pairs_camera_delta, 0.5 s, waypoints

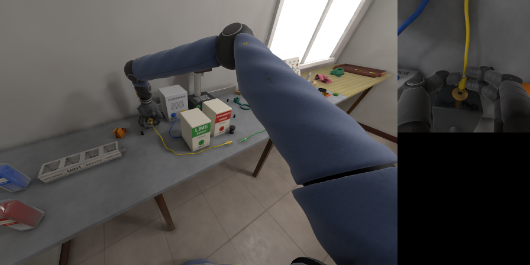R -301 -48 860, -7 68 73, -81 38 -44, 7, tips 0 -16 158, 15 13 160, -15 14 161. Base. Head -5 40. Camera 567, 0 -76 -65

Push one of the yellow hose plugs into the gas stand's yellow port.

position x=-4 y=-6 z=+5 rotation rx=+0.4 ry=+0.0 rz=+0.4 grip=-7 thumb thumb_x=+0 thumb_y=+5 thumb_z=-3 index index_x=+0 index_y=-4 index_z=-2 middle middle_x=+0 middle_y=-6 middle_z=-3 | base forward=+0 left=+0 turn_left=+0.0
